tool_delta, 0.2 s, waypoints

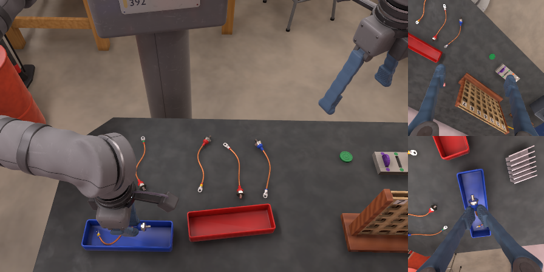R -145 678 254, -1 100 1, -1 1 -100, 5. L 285 471 436, 0 100 0, 87 0 48, 124. Camera 756, 1 82 58, 100 -1 0

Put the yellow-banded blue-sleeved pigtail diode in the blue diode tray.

R525500537499501500501 L500500500500500500500
